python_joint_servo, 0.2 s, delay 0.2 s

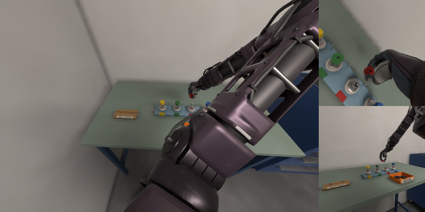R joints 29 139 -90 117 26 -7 106, 151 -582 966, 0 -1 -100, 64 -77 1, 20, tips 13 22 104, 20 55 105, 5 55 105, -8 35 48, -18 34 43. Torso joints 648. Base. Head -61 46. Camera 88 -74 1371, 34 -61 -72, -88 -48 0
arm.servo_j([0.512, 2.423, -1.568, 2.039, 0.458, -0.123, 1.850])
arm.gripper.move(0.020)
arm.move_thumb(0.013, 0.022, 0.104)
arm.move_index(0.020, 0.055, 0.105)
arm.move_middle(0.005, 0.055, 0.105)
arm.move_ring(-0.008, 0.035, 0.048)
arm.move_little(-0.018, 0.034, 0.043)
torso.move(0.648)
base.move(0.000, 0.000, 0.000)
head.move(-1.067, 0.803)

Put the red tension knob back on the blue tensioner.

arm.servo_j([0.637, 2.454, -1.673, 2.114, 0.380, -0.138, 1.785])
arm.gripper.move(0.006)
arm.move_thumb(0.013, 0.034, 0.101)
arm.move_index(0.019, 0.050, 0.104)
arm.move_middle(0.004, 0.048, 0.103)
arm.move_ring(-0.009, 0.036, 0.047)
arm.move_little(-0.017, 0.034, 0.043)
